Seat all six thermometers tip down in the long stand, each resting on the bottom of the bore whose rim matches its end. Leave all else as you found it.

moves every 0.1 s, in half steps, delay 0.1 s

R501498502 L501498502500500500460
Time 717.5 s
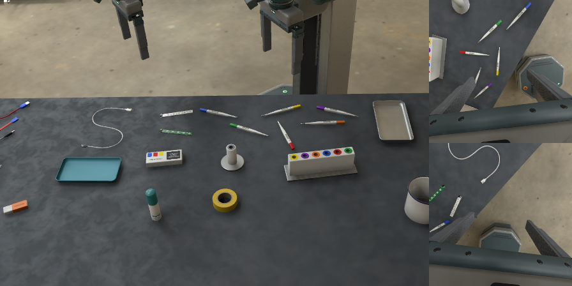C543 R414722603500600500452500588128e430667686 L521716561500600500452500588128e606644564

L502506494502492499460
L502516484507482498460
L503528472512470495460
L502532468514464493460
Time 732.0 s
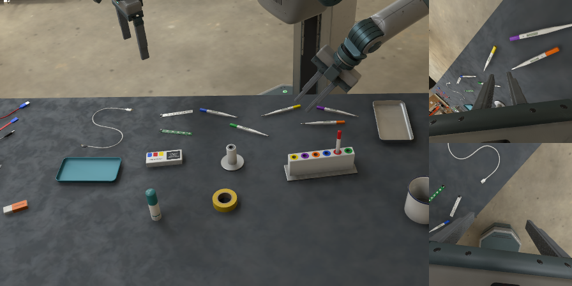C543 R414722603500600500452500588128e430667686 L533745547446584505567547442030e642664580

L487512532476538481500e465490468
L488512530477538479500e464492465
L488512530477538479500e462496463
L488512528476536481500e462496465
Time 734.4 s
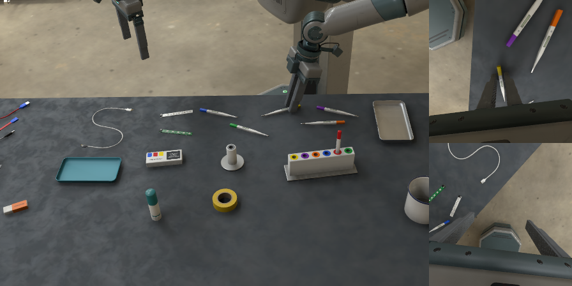C543 R414722603500600500452500588128e430667686 L528759560475597493526500404008e625666563

hold
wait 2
L499478502502496501500
L499460502505494503500
L501448498512486507500
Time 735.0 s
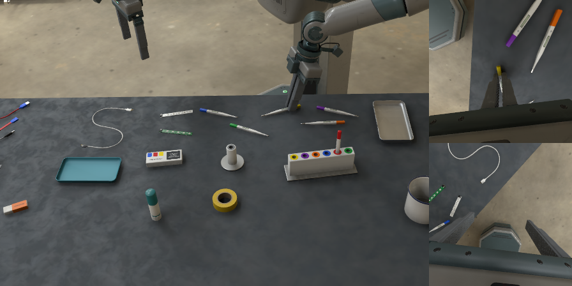C543 R414722603500600500452500588128e430667686 L527757560475597494527501404008e626665564

L502450494520478511500
L500458492525470515500
L501462490528468518500
L501466488528468518500
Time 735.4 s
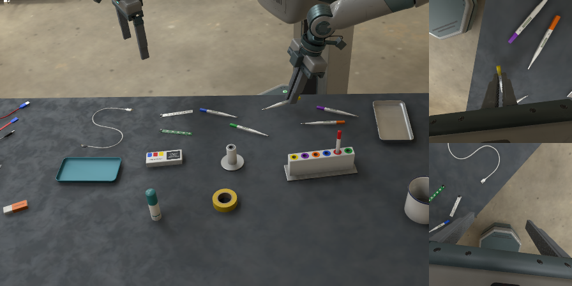C543 R414722603500600500452500588128e430667686 L527750559469595501539514409008e631663569

L500468485528468520500
L500468484528466518500
L501470482528466518500
L501468480528466518500
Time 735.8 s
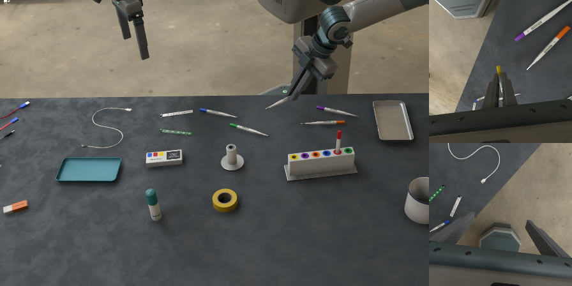C543 R414722603500600500452500588128e430667686 L527744556457590510553534423008e637664574

L500470477528468518500
L500470477528466518500
L498470477528466518500
L498470475528466520500
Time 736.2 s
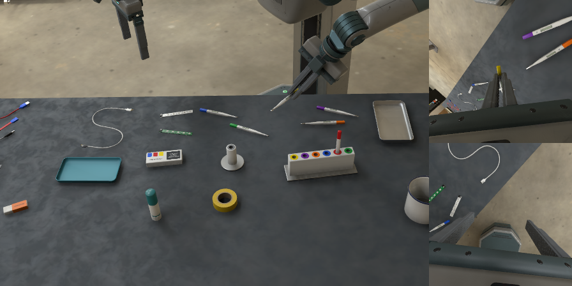C543 R414722603500600500452500588128e430667686 L527739552445582515563553442008e641666577

L499470473530466520500
L501472471530466520500
L500472469530466518500
L500474469528466518500
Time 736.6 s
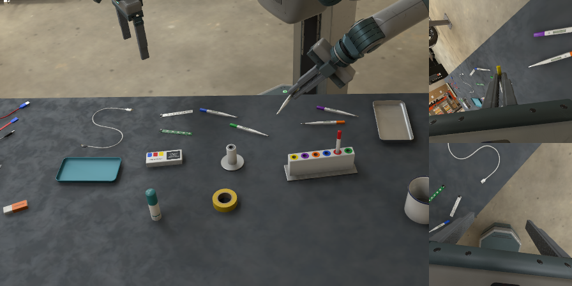C543 R414722603500600500452500588128e430667686 L527735547432572517565569467008e645670579

L498474468528466518500
L499474467528466518500
L499474467528466518500
L499476467528466520500
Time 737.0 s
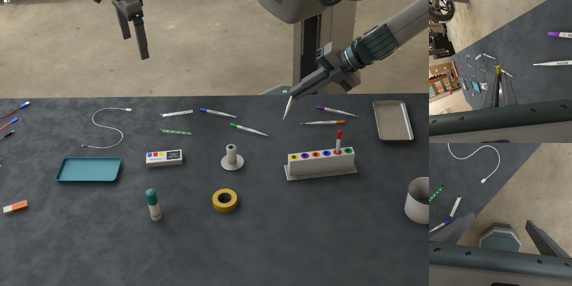C543 R414722603500600500452500588128e430667686 L527731541422561513561579493008e647672581

L499476467530466520500
L499478465530466520500
L499478465528466518500
L497478464528466518500
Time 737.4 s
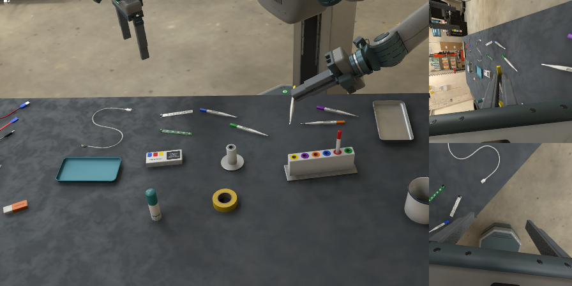C543 R414722603500600500452500588128e430667686 L526727534413550507550584519008e650675583

L497478464528466518500
L497480464530466520500
L499480465530466520500
L499482465528466520500
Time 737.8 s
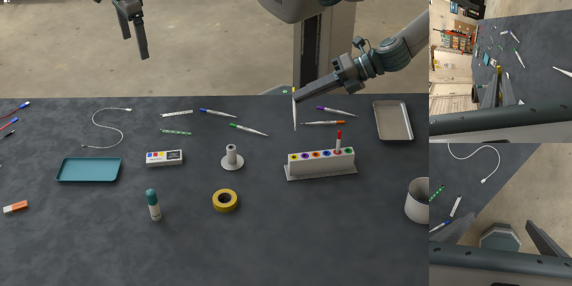C543 R414722603500600500452500588128e430667686 L526724528408539496534584543008e652678584

L497482464528466518500
L497484464528466518500
L497484464530466518500
L497484464530466518500
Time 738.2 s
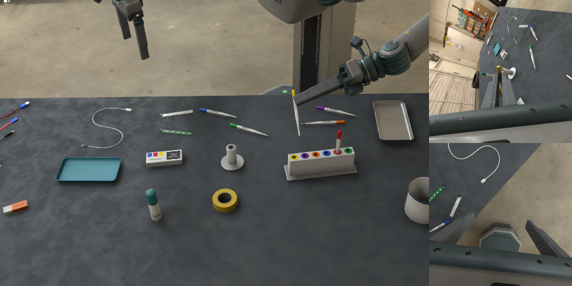C543 R414722603500600500452500588128e430667686 L525721521406531483514577562008e653680585

L497484464528466518500
L497486466528466518500
L497488466528466520500
L499490467530466520500
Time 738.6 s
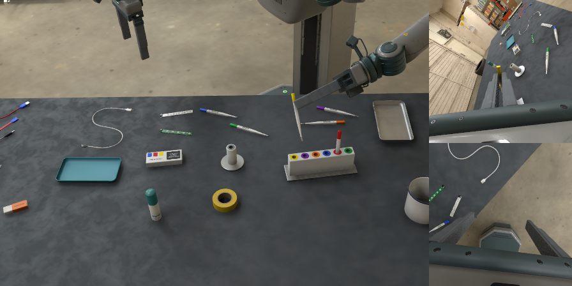C543 R414722603500600500452500588128e430667686 L525719514408525469492565576008e653683585

L496490468530466520500
L496490468530466518500
L496492470528466518500
L498492470528466518500
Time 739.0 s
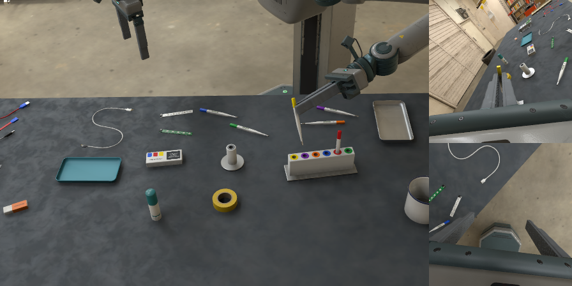C543 R414722603500600500452500588128e430667686 L524718509412521457472550582008e653686584

L498494470528466518500
L497494472530466518500
L495496472530466518500e483516473
L495498474528466518500
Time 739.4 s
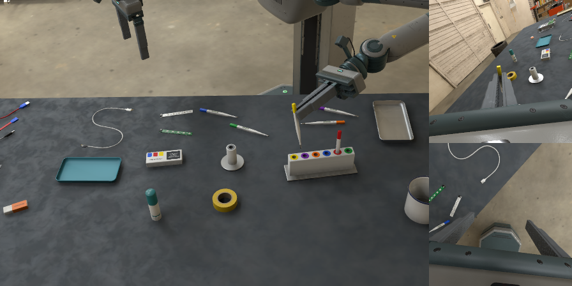C543 R414722603500600500452500588128e430667686 L523717503421521442448528581008e651690580

L495500472528466518500
L496500470528466520500
L496504468528468518500
L497502479519476513500
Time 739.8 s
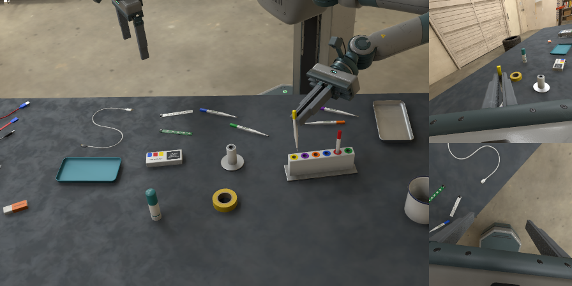C543 R414722603500600500452500588128e430667686 L522718497432524431431508572008e647694574

hold
hold
L501496502500500500500
hold
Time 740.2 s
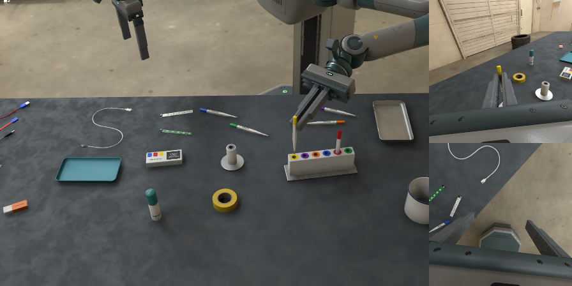C543 R414722603500600500452500588128e430667686 L522718495436526427425500566008e645695572

hold
L499508502
L499520504
L499536504
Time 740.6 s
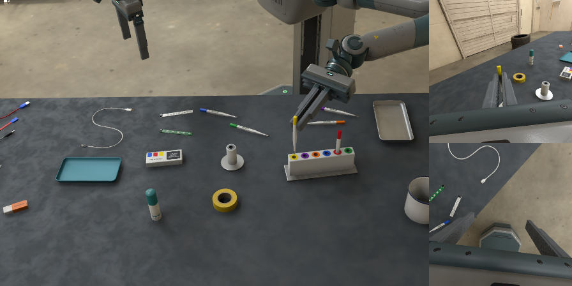C543 R414722603500600500452500588128e430667686 L522719495436526428425501566008e645695572

L501546504
L501552502
L501552502
L501546502
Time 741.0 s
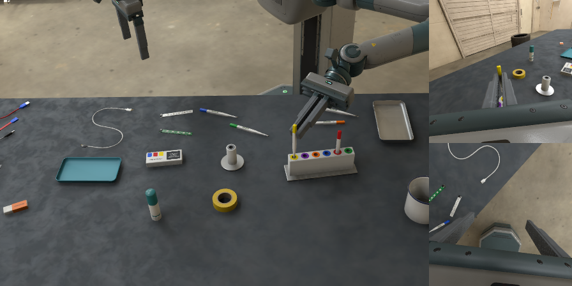C543 R414722603500600500452500588128e430667686 L522727495436526428425501566008e645699571

L501538502
L501526502
L501516502
L501508502
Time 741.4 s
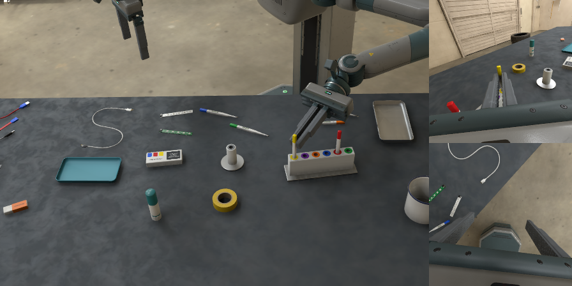C543 R414722603500600500452500588128e430667686 L522734495436526428425501566008e644701571

L501504502500500500510
L501500502500500500508
hold
hold
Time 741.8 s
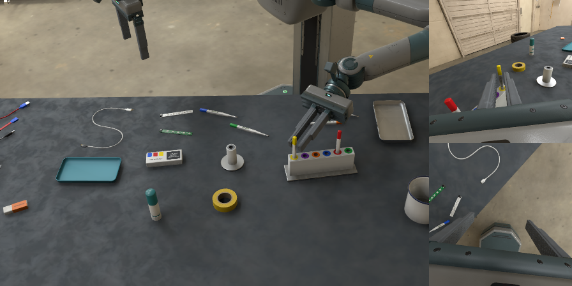C543 R414722603500600500452500588128e430667686 L522735495436526428425500566016e644701570

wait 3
L510492515
L520488526501502496500
L524488533502506484500
L518490532503512474500
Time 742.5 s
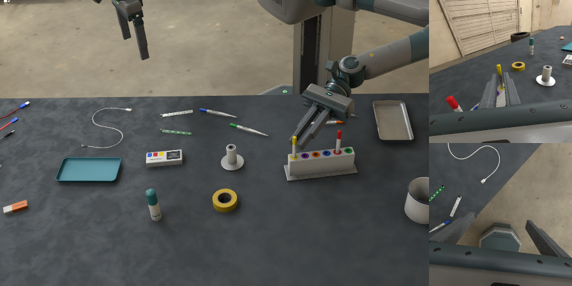C543 R414722603500600500452500588128e430667686 L524735497436527428425501567016e647699573

L507494529505518464500
L499496529506520462514
L492498529506520460500
L489500532507520458500
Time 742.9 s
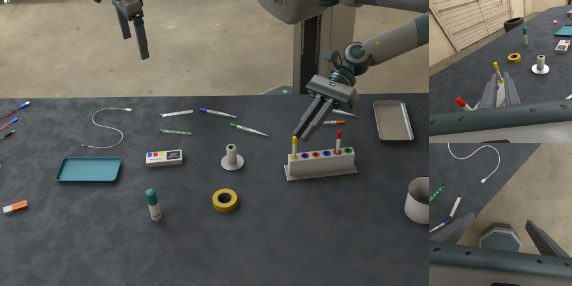C543 R414722603500600500452500588128e430667686 L525734502437543435434514574029e645682574

L487502534507522458500
L482502535507522458500e437390487
L480504536507522458500
L475506539507520458500
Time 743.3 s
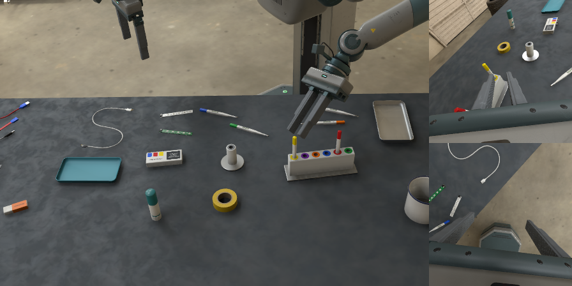C543 R414722603500600500452500588128e430667686 L523735507442560445449525582030e635662573

L472508542508520456500
L468508543508520456500
L466510543509522459500
L466512543509522459500
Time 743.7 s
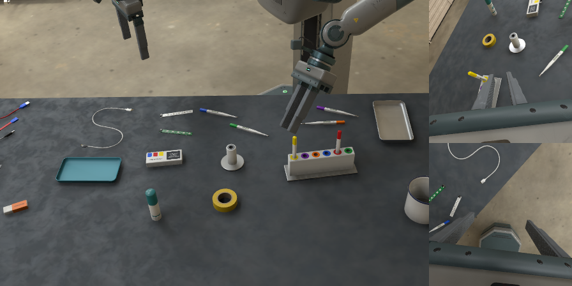C543 R414722603500600500452500588128e430667686 L518736513454576454467533588030e619646571

L463512544509522459500
L463512546508522456500
L461514545508522456500
L459514545507522458500
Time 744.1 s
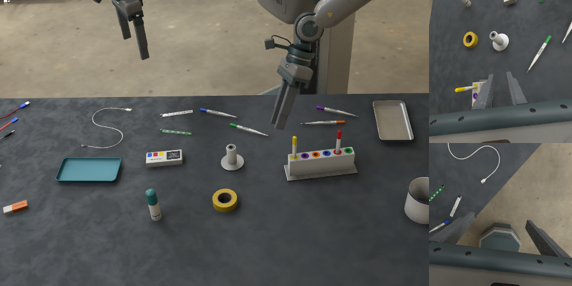C543 R414722603500600500452500588128e430667686 L512739521470588463487534593030e601638567

L460516543507522458500
L460516543507522458500e380490476
L459516545508522456500e387510466
L460516543507520458500e393528459
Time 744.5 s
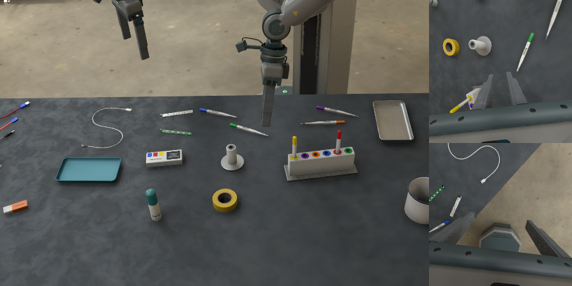C543 R414722603500600500452500588128e430667686 L504742528490595470508531595030e580635563

L460518541509520459500e393538459
L462518540509520459500e391542465
L463518538508522456500e388546470
L465518538508522456500e387550474
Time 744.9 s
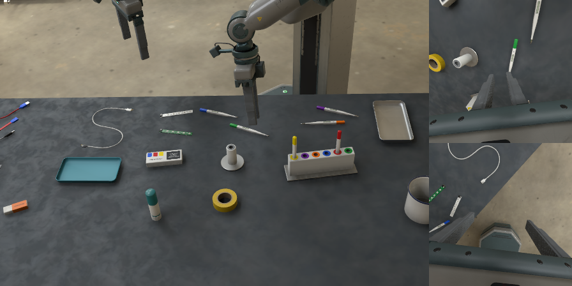C543 R414722603500600500452500588128e430667686 L497745534512596475527522594030e562641557

L467520537507522458500e386554478
L470520535507520458500e389558483
L472522534506520460500e391558489
L473522532505518464500e398556495
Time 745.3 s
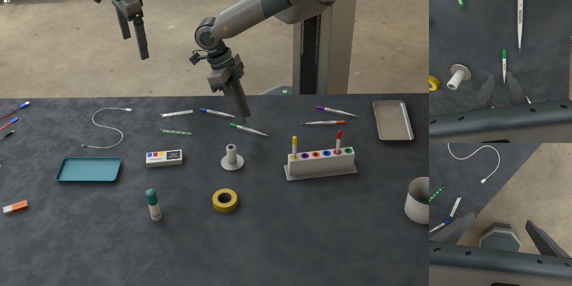C543 R414722603500600500452500588128e430667686 L492749540533591476543509590030e543650554

L481516524504512476500e428540499
hold
hold
hold
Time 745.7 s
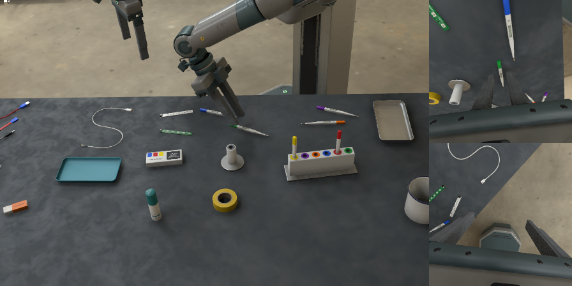C543 R414722603500600500452500588128e430667686 L488752543544587475549500587030e535654554

L501498502500500500500
L499500502
L501516502
L501532502
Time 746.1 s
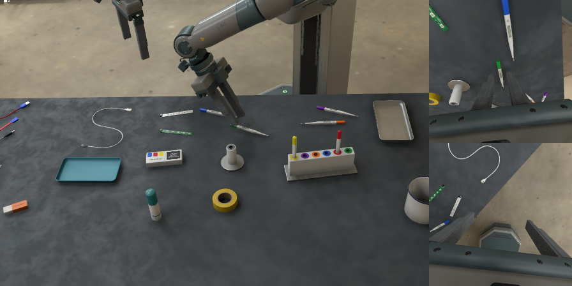C543 R414722603500600500452500588128e430667686 L488752543544587476549500587030e535655554

L503534503
L501524502
L501510502
hold
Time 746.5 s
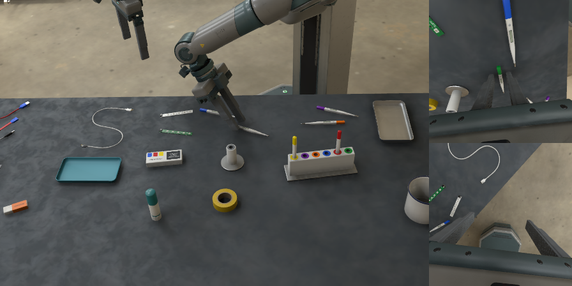C543 R414722603500600500452500588128e430667686 L489757543544586476549500587030e533657554

hold
L501498502500500500470
hold
hold
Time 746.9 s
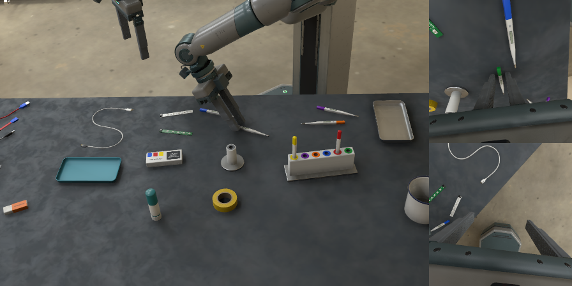C543 R414722603500600500452500588128e430667686 L489758543544586476549500587008e533657554

hold
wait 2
L501476502497498503500
L502456501497496505500
L506442500491486512500
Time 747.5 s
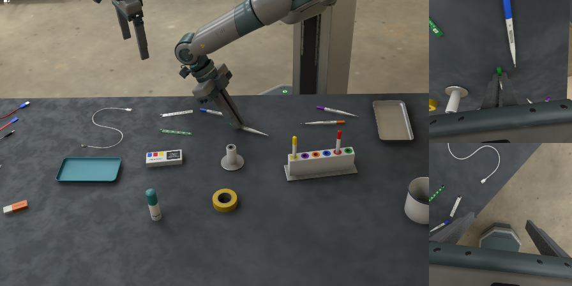C543 R414722603500600500452500588128e430667686 L489755543543587475548501588008e535655554

L513444499485476519500
L518450496479470523500
L519454493479468525500
L522458489479468525500
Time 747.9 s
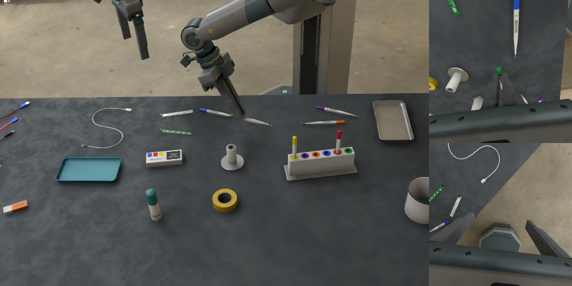C543 R414722603500600500452500588128e430667686 L491746542536589472533516593008e544649555

L526460488479468525500
L530462487477468525500
L533460484476468527500e568490495
L536462483478466527500
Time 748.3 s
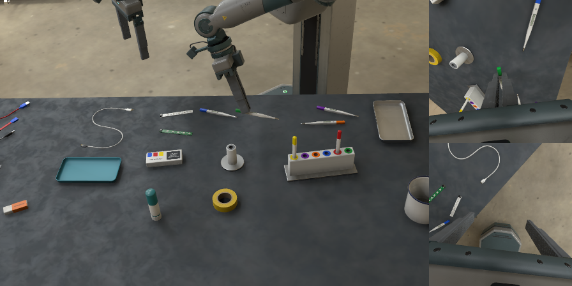C543 R414722603500600500452500588128e430667686 L495741540528590467514530594008e552646555

L539462479478466527500
L541464478478466527500
L544464476477466525500
L546464475477466525500
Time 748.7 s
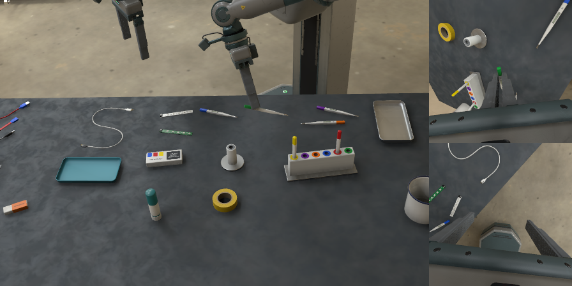C543 R414722603500600500452500588128e430667686 L503734536520589459486544589008e569645554

L547466471477466525500
L548466469476468527500
L551468470476468527500
L553468471476468527500
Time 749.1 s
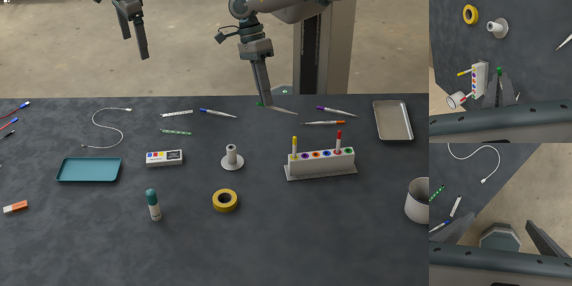C543 R414722603500600500452500588128e430667686 L511729530514586450461551577008e582647554

L554470469478466527500
L554472467478466527500
L555474465476466527500e564544494
L555474465476466527500
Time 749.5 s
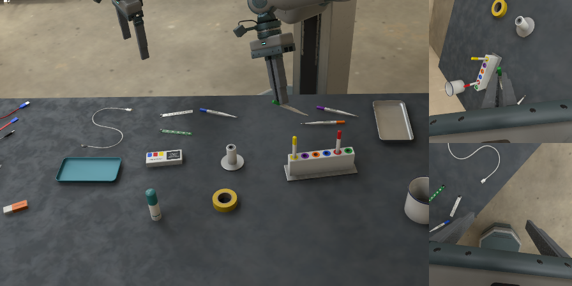C543 R414722603500600500452500588128e430667686 L520724524511581442439551560008e596653554

L555476465476466527500
L555476465476466527500
L555478465477466525500e547536502
L555480465477466525500e543520509
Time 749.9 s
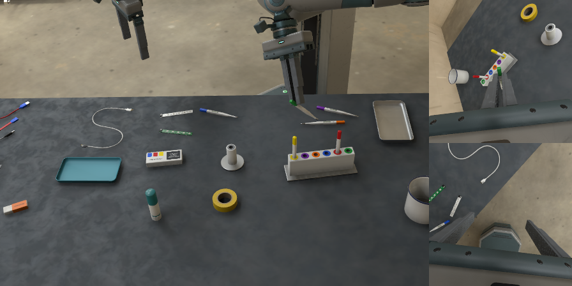C543 R414722603500600500452500588128e430667686 L528721518511575435422547542008e604660554

L555482465477466525500e539500519
L554484467476466527500e537492522
L552484466476466527500e535502516
L552486466476466527500e531518508
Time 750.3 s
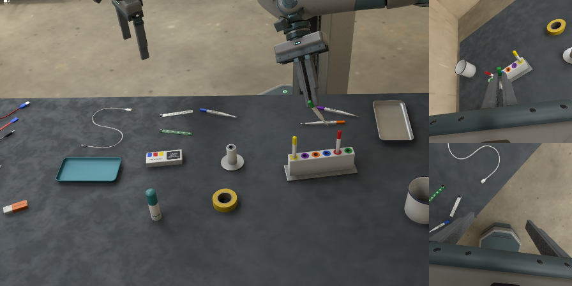C543 R414722603500600500452500588128e430667686 L539718511514566426408536515008e614663557

L550488468476466527500e530522504
L548492467476466527500e522496512
L546494469476466527500e513488512
L545496471478466527500e510494509
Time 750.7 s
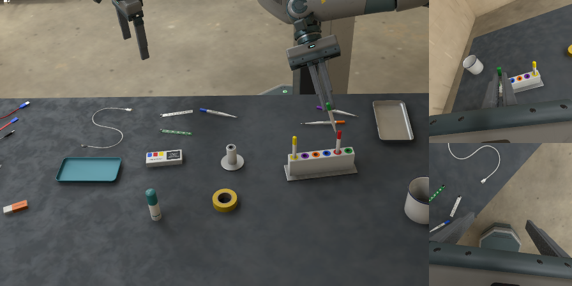C543 R414722603500600500452500588128e430667686 L547717505519558421403521492008e618663559

L545496471478466527500e510512501
L546500469479468525500
L545504471479472523500
L532504480486480515500
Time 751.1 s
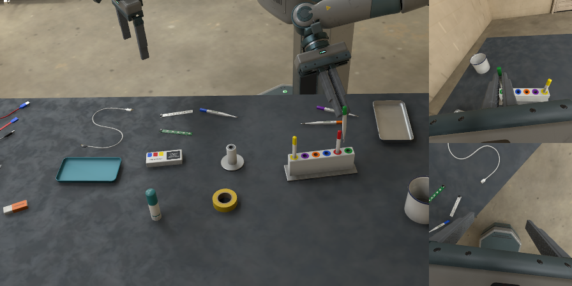C543 R414722603500600500452500588128e430667686 L555718499526552418404503472008e620666560

L519500493492490508500
hold
hold
hold
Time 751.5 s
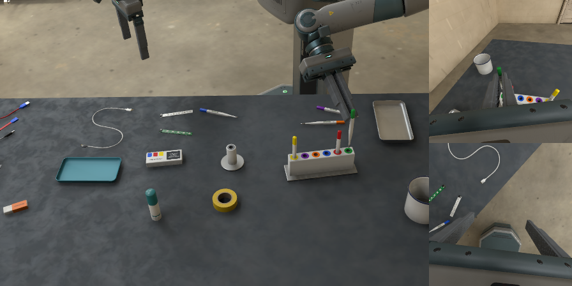C543 R414722603500600500452500588128e430667686 L557718498527550418405499468008e621666560

L499508502
L499520502
L499536502
L501546502
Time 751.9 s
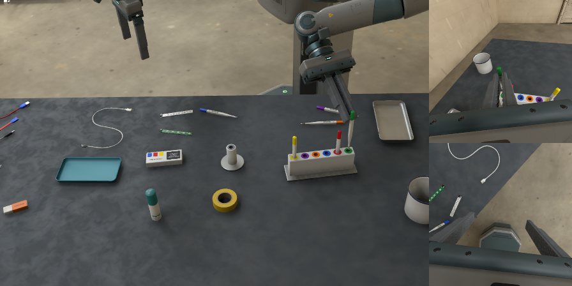C543 R414722603500600500452500588128e430667686 L557720497527550418405499468008e621667559

L501552504
L501552504
L501548504
L501538502
